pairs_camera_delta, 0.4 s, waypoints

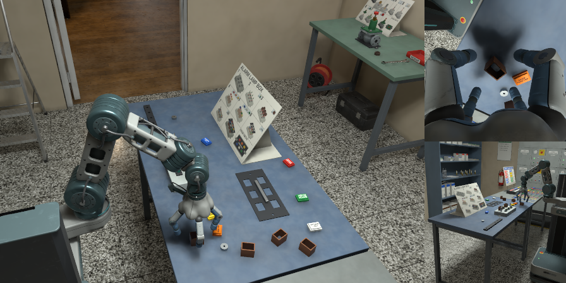R -54 287 1247, -4 80 60, 98 -10 19, 99, tips 0 -59 157, 59 0 158, 0 59 158, -59 0 158. Base. Camera 1045, 3 -80 -60

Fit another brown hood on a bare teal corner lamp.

position x=+1 y=+2 z=+2 rotation rx=-0.1 ry=+0.3 rz=-0.1 grip=-14 thumb thumb_x=+0 thumb_y=+12 thumb_z=+0 index index_x=-12 index_y=+0 index_z=+0 middle middle_x=+0 middle_y=-12 middle_z=+0 ring ring_x=+12 ring_y=+0 ring_z=+0 | base forward=+0 left=+0 turn_left=+0.0
